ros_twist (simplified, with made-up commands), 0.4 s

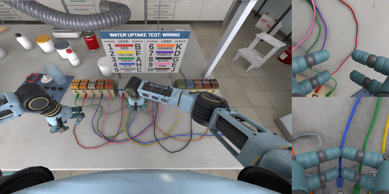R 470 53 22, 9 -1 -100, 0 100 -1, 0, tips 19 -6 109, 19 7 109, -19 8 109, -19 -9 109. L 319 338 131, 0 0 -100, -56 83 0, 28, tips 19 22 109, 19 -22 109, -19 -22 109, -19 22 109. Base. Head 0 56. Camera 124 3 644, 56 0 -83, 0 -100 0

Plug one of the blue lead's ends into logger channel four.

right_twist: {linear: {x: 0.013, y: 0.000, z: 0.006}, angular: {x: 0.02, y: 0.00, z: 0.02}}
right_gripper: {position: 0.000}
right_thumb: {thumb_x: 0.000, thumb_y: 0.000, thumb_z: 0.000}
right_index: {index_x: 0.000, index_y: 0.000, index_z: 0.000}
right_middle: {middle_x: 0.000, middle_y: 0.000, middle_z: 0.000}
right_ring: {ring_x: 0.000, ring_y: 0.000, ring_z: 0.000}
left_twist: {linear: {x: 0.000, y: 0.000, z: 0.000}, angular: {x: 0.00, y: 0.00, z: 0.00}}
left_gripper: {position: 0.028}
left_thumb: {thumb_x: 0.000, thumb_y: 0.000, thumb_z: 0.000}
left_index: {index_x: 0.000, index_y: 0.000, index_z: 0.000}
left_middle: {middle_x: 0.000, middle_y: 0.000, middle_z: 0.000}
left_ring: {ring_x: 0.000, ring_y: 0.000, ring_z: 0.000}
cmd_vel: {linear: {x: 0.000, y: 0.000}, angular: {z: 0.000}}
head: {pan: 0.00, tilt: 0.00}
